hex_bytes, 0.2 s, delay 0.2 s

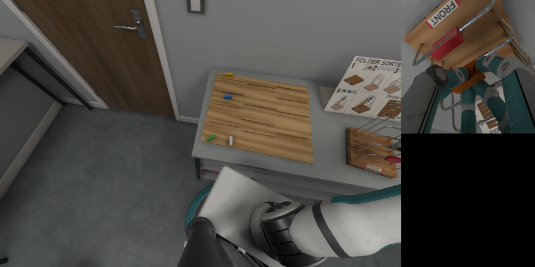R 806 604 227, 10 97 21, 34 -23 91, 10, tips 0 -13 147, 28 -8 150, 7 11 149, -7 11 149, -28 -8 151. Base. Camera 765, 0 90 43, 100 0 0

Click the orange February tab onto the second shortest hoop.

8027E0814800800800FFF800800800800800800800800800800800800800800800800800800
